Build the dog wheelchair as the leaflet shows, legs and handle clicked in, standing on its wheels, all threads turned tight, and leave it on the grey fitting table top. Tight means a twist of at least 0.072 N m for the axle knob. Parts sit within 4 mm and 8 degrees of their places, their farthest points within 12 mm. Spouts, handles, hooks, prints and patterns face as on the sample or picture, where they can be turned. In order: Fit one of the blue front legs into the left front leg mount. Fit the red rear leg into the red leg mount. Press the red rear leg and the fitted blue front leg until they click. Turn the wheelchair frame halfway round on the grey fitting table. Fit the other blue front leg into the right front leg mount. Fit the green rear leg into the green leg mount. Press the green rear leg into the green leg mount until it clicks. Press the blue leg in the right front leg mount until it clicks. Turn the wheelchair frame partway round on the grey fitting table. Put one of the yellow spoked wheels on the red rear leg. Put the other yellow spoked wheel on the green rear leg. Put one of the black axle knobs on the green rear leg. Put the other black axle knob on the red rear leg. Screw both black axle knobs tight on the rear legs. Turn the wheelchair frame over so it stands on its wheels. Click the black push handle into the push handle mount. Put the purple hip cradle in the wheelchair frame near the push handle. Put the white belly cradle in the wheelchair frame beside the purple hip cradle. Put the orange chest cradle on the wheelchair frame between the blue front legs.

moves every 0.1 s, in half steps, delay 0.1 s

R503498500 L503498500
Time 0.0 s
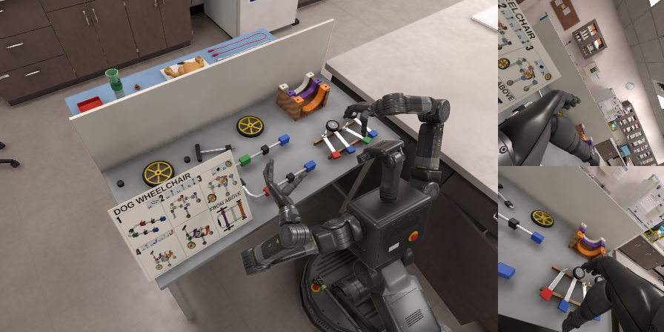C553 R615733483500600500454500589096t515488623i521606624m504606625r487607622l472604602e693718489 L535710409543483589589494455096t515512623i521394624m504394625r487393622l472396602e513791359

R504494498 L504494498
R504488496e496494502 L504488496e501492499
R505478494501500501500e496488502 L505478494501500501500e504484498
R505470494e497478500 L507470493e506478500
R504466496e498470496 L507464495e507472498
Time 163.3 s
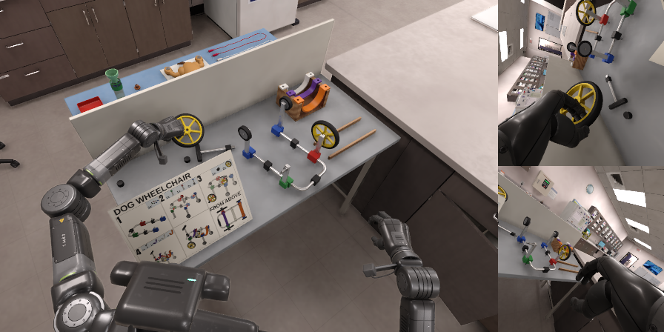C553 R596711354501588547502453588033t515523624i524571626m506571625r490541566l479539560e593724246 L433730462478584550414508450011t515466624i523440626m506440625r490457556l478458551e378693363

L570448507521530503500
L571450502521532503500
L566456498519532503500
L565458494519530503500
L563462490520530505500
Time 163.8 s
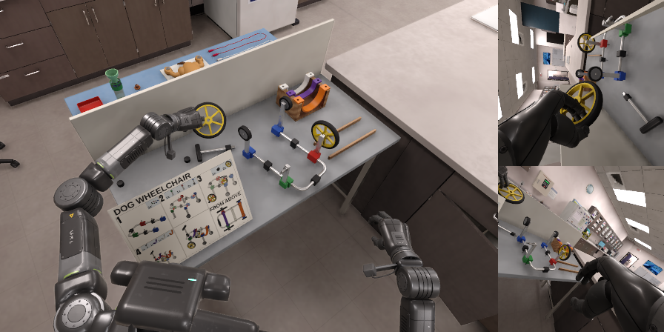C553 R596711354501588547502453588033t515523624i524571626m506571625r490541566l479539560e593724246 L453717465492572569403511478011t515466624i523441626m506440625r490457556l478458551e386691366

L562468486522532506500
L557472485520530505500
L552476482519530506500m499513494e520502505
L550480478520530508500e517502505
L546486477522530509500e516502506
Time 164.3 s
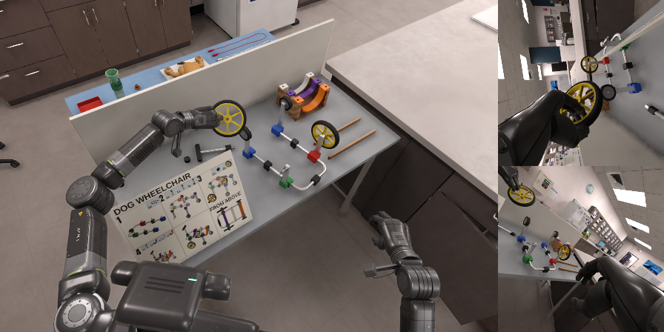C553 R596711354501588547502453588033t515523624i524571626m506571625r490541566l479539560e593724246 L470708462510559581400506508011t515466624i523441626m506440625r490457556l478458551e393692368

L544490475520530510500e519510503
L538490476520528513500e517510502
L536496476520528513500e516504503
L533504476521526516500e513508501
L529500475521526516500e516506503
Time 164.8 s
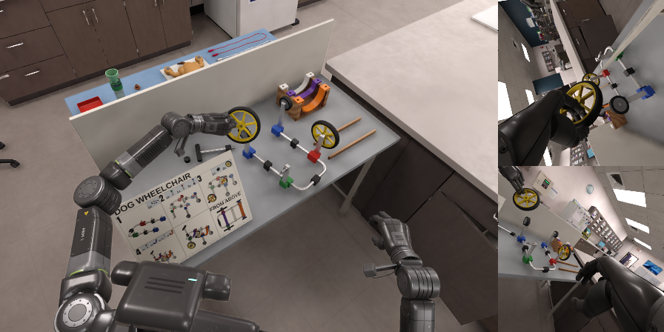C553 R596712354501588547502453588033t515523624i524571626m506571625r490541566l479539560e593724246 L483706457527545585406491534011t515466624i523441626m506440625r490457556l478458551e397693369

L526506475519526517500e514506502
L524506476521524519500e510500501
L523512478521522519500
L522510476521522519500
L520514478521522522500
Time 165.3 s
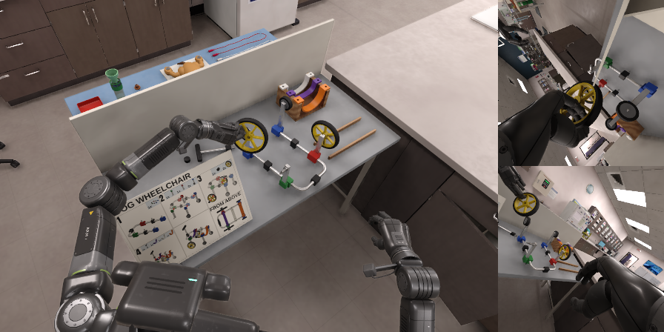C553 R596711354501588547502453588033t515523624i524571626m506571625r490541566l479539560e593724246 L492708450541533585421465551011t515466624i523441626m506440625r490457556l478458551e401694370

L519516479521520522500
L519518479524518522500
L519518479524518522500
L519520479522518523500
L520520481522516523500t504479492
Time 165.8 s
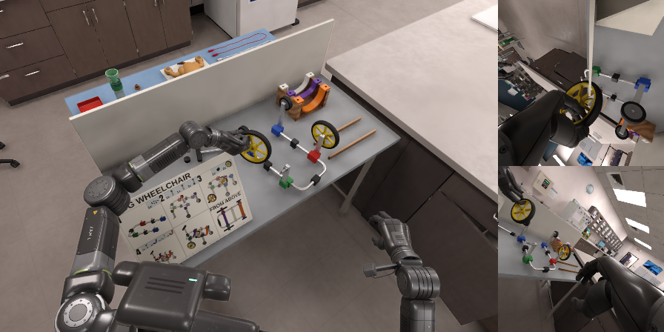C553 R596711354501588547502453588033t515523624i524571626m506571625r490541566l479539560e593724246 L498712445549526583439442554011t515466624i523441626m506440625r490457556l478458551e403694370

L522522479524516522500
L524522479527516521500
L524524479527514521500
L526526478527514521500
L529528475527514521500e520494502
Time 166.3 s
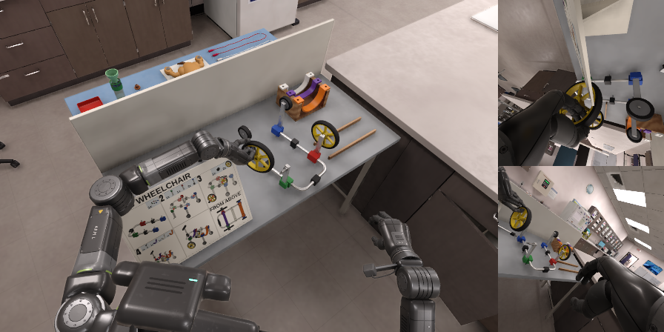C553 R596711354501588547502453588033t515523624i524571626m506571625r490541566l479539560e593724246 L505719440556518581461420545011t515466624i523441626m506440625r490457556l478458551e406694371

L533528473527512521500e521492500
L536530473526512519500e524496500
L538534470528512517500e531504501
L542534468529512518500e534510498
L544534467529512518500
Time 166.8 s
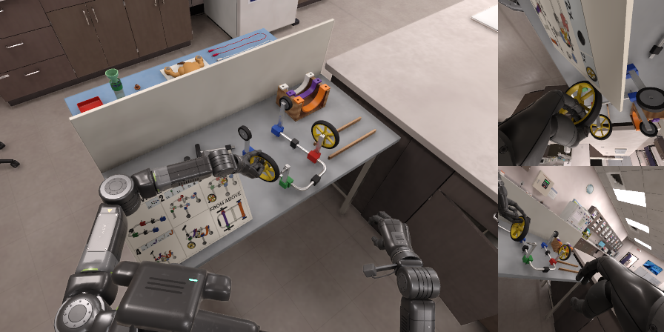C553 R596712354501588547502453588033t515523624i524571626m506571625r490541566l479539560e593724246 L515727434563509577482405526011t516466624i523441626m506440625r490457556l478458551e412694371

L544534467529512516500
L541530467528512514500
L531522474520508510500
L519514482513506506500
L505506491
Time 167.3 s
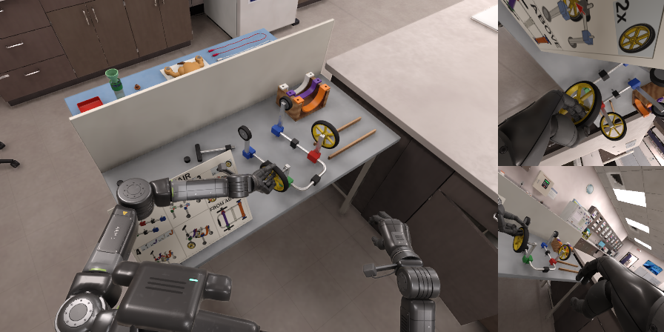C553 R596711354501588547502453588033t515523624i524571626m506571625r490541566l479539560e593724246 L527736426570501571498400503011t516466624i523440626m506441625r490457556l478458551e422698370

hold
L496496499500500500500
hold
L499496499
hold
L500498503499498501500
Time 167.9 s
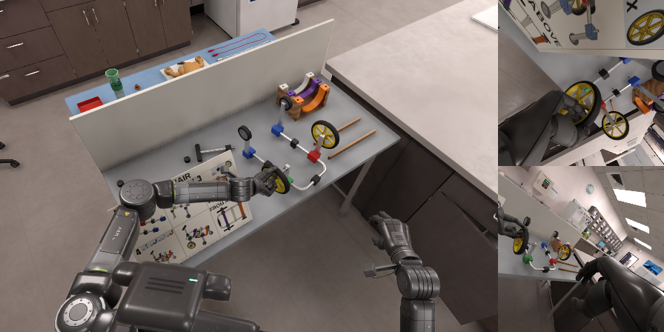C553 R596711354501588547502453588033t515523624i524571626m506571625r490541566l479539560e593724246 L528737425571500570500400500011t516466624i523440626m506441625r490457556l478458551e423698370

L505498513497498503500
L509496517496498504500
L509496517496498504500t502479492
L509496514
L510498512
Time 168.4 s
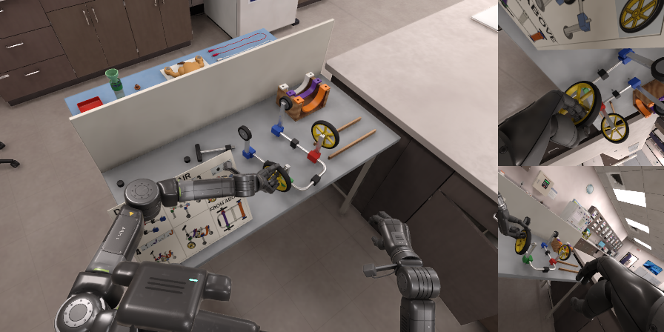C553 R596711354501588547502453588033t515523624i524571626m506571625r490541566l479539560e593724246 L530737428570504571503400503011t516466624i523440626m506441625r490457556l478458551e427697370

L509496511
L509496511
L510496509
L510498509
L510498509
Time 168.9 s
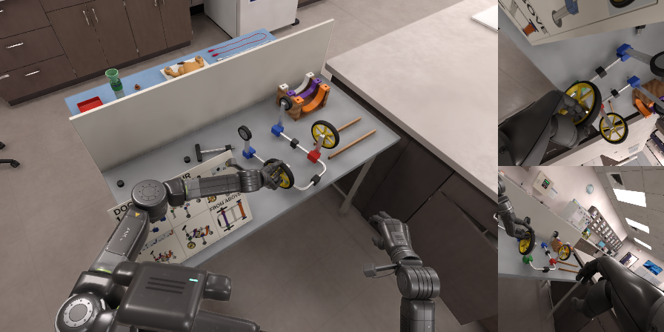C553 R596711354501588547502453588033t515523624i524571626m506571625r490541566l479539560e593724246 L534737432570504571503400503011t516466624i523441626m506441625r490457556l478458551e432697369

L509496511
L509496511
L508496510
L505496507
hold
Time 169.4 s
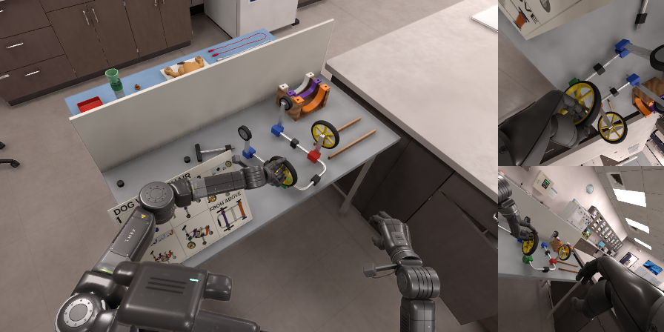C553 R596711354501588547502453588033t515523624i524571626m506571625r490541566l479539560e593724246 L537737435570504571503400503011t516466624i523440626m506441625r490457556l478458551e437697367

hold
Lt501479492
hold
Lt500489497i499507498m500506498
Lt501500500i500501500m500501500
